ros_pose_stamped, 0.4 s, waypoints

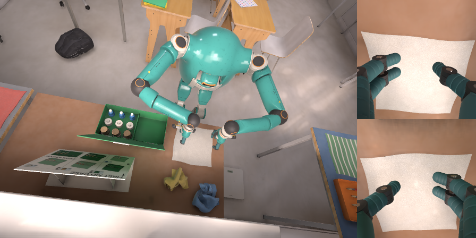R 488 -107 104, -1 -1 -100, -100 2 1, 46, tips 0 -32 146, 12 31 147, -12 31 147. L 488 97 101, -1 1 -100, 100 -1 -1, 46, tips 0 32 145, 12 -30 146, -12 -31 147. Base. Camera 846 -265 1028, -45 12 -89, -11 98 18
right_pose: {position: {x: 0.4878, y: -0.1066, z: 0.1036}, orientation: {x: 0.700, y: -0.714, z: 0.000, w: 0.010}}
right_gripper: {position: 0.0463}
right_thumb: {thumb_x: 0.0000, thumb_y: -0.0323, thumb_z: 0.1458}
right_index: {index_x: 0.0115, index_y: 0.0310, index_z: 0.1467}
right_middle: {middle_x: -0.0115, middle_y: 0.0311, middle_z: 0.1465}
left_pose: {position: {x: 0.4878, y: 0.0972, z: 0.1012}, orientation: {x: -0.712, y: -0.703, z: 0.000, w: 0.005}}
left_gripper: {position: 0.0457}
left_thumb: {thumb_x: 0.0000, thumb_y: 0.0322, thumb_z: 0.1452}
left_index: {index_x: 0.0115, index_y: -0.0304, index_z: 0.1465}
left_middle: {middle_x: -0.0115, middle_y: -0.0307, middle_z: 0.1466}
base: {forward: 0.0000, left: 0.0000, turn_left: 0.000}

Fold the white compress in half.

right_pose: {position: {x: 0.4893, y: -0.0990, z: 0.0374}, orientation: {x: 0.697, y: -0.717, z: 0.003, w: 0.007}}
right_gripper: {position: 0.0462}
right_thumb: {thumb_x: 0.0000, thumb_y: -0.0325, thumb_z: 0.1459}
right_index: {index_x: 0.0115, index_y: 0.0310, index_z: 0.1469}
right_middle: {middle_x: -0.0115, middle_y: 0.0308, middle_z: 0.1465}
left_pose: {position: {x: 0.4897, y: 0.0910, z: 0.0369}, orientation: {x: -0.715, y: -0.699, z: 0.002, w: 0.002}}
left_gripper: {position: 0.0459}
left_thumb: {thumb_x: 0.0000, thumb_y: 0.0328, thumb_z: 0.1452}
left_index: {index_x: 0.0115, index_y: -0.0306, index_z: 0.1465}
left_middle: {middle_x: -0.0115, middle_y: -0.0305, middle_z: 0.1466}
base: {forward: 0.0000, left: -0.0001, turn_left: 0.000}
